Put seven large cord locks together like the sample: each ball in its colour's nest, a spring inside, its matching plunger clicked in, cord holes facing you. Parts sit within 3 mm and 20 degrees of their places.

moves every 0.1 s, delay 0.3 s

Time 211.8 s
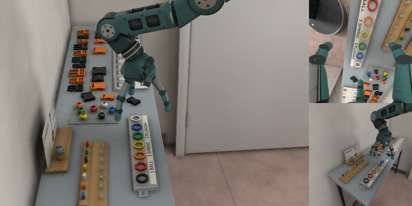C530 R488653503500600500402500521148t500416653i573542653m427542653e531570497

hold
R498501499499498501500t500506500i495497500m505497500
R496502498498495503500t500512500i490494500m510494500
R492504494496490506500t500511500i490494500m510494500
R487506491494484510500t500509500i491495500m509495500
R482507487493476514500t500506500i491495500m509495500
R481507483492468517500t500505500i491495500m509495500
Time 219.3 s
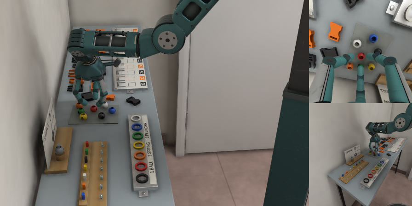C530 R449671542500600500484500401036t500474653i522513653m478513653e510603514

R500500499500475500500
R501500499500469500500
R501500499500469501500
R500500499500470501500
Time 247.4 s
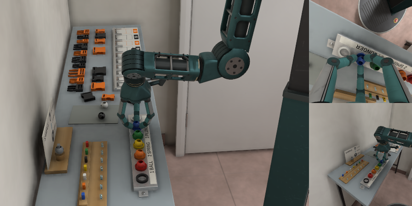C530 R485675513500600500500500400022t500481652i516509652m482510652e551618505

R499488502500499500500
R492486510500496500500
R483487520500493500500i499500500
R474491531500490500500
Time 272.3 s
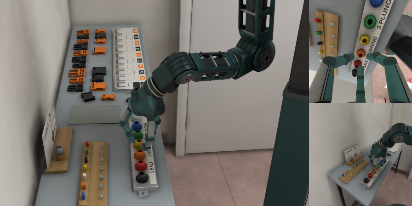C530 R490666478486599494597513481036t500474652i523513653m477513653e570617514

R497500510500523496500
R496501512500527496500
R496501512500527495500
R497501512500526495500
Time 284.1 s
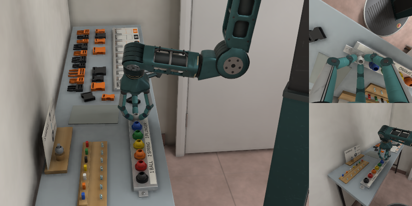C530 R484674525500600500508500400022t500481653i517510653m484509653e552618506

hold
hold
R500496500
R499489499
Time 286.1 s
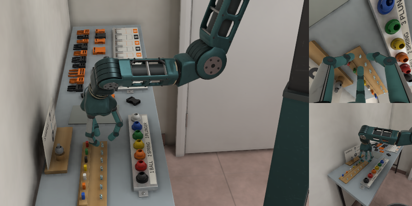C530 R461672491500600500557500418036t500474653i523513653m477513653e533614498

R499505500t500505500i495497500m505497500
Rt500505500i495497500m505497500
R500500500t500505500i495497500m505497500
Rt500505500i495497500m505497500
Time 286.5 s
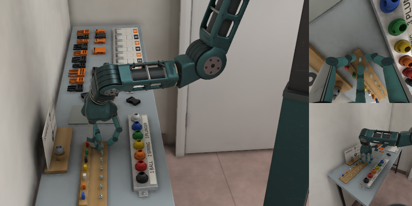C530 R461676491501600500557500418026t500479653i518510653m481511653e533614498

Rt500505500i495497500m505497500
Rt500505500i495497500m505497500
Rt500505500i495497500m505497500
Rt500505500i495497500m505497500
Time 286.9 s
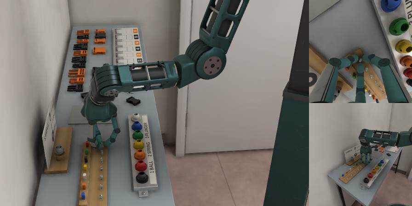C530 R461677491500600500557500418013t500485653i513507653m487507653e533614498

Rt500501499i497498498m503498498
Rt500504497i493496495m507496495
R500499500t500506496i491495494m508495494
R500492500i492496495
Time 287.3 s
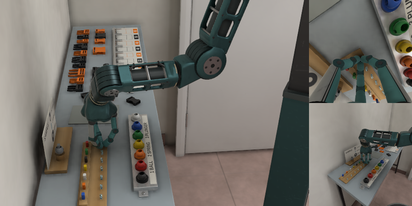C530 R461677491500600500557500418003t500490653i508505654m491505654e533614498

R502484497m507496496
R511478486500499500500
R521477474500498500500
R531484462500497500500
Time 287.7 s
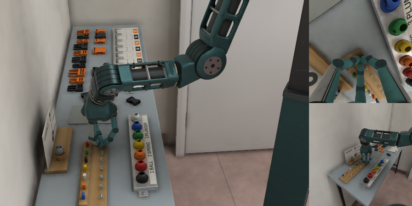C530 R461675491500600500557500418002t500490652i507504653m492504652e533614498

R537494454500497500500
R540499450
R539501450500498499500
R536502455500497499500
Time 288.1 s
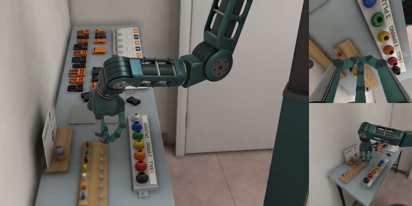C530 R469667481500600500559500419002t500490652i507504652m492505652e538615496

R530503462
R519507475499499499500
R509510488
R503507496
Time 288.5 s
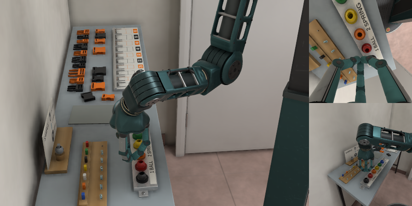C530 R485667460499600501562501422002t500490652i507504652m492504652e543616492

hold
hold
hold
R500502500t500503499i496498498m503498498
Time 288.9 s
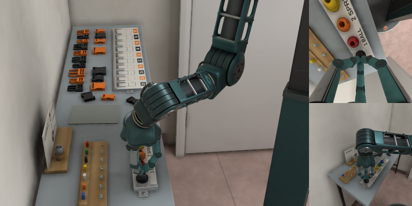C530 R491670453500600500563500422002t500490652i507504652m492504652e544615490

R500503499t500501500i499500500m501500500
Rt500499500i501500500m499500500
Rt500498500i501501500m499501500
Rt500498499i502501499m498501499
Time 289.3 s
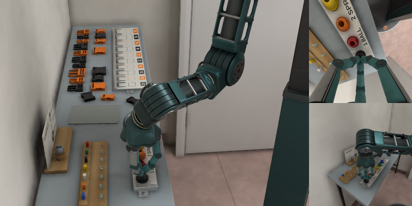C530 R491670453500600500563500422002t500490652i508504653m492505653e544615490

R500499501t500497500i502501500m498501500
R499495503t500492500i508504500m493504500
R495492506t500494500
R483494516500501500500t500496500
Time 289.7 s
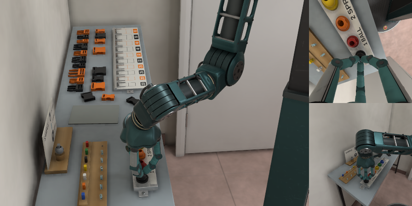C530 R491671453500600500563500422006t500488652i509505652m490506652e544615490

R471498528500502500500
R461500538500503500500
R457500543500503500500
R457501543500503501500
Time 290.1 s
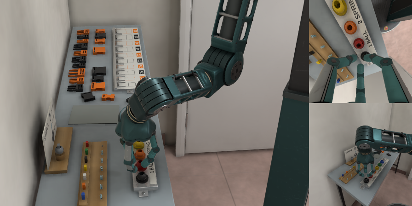C530 R486668458500600500562500422021t500481652i516509653m484509653e543615491

R460503539501503501500
R472508528
R484510516500501501500
R493508507
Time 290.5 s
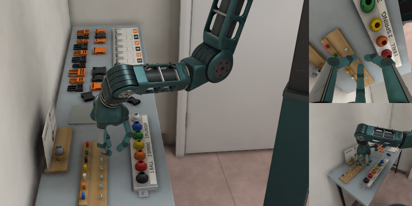C530 R468669476501600499559499419022t500481652i517510653m484510653e537614493

hold
hold
hold
R500509500t500505500i495497500m505497500
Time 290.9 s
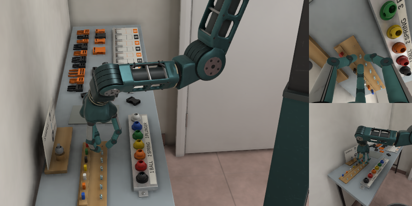C530 R462672482500600499557499418022t500481652i517510653m484510653e532613495

R500516500
R500513500t500505500i495497500m505497500
R500505499t500505500i495497500m505497500
Rt500505500i495497500m505497500
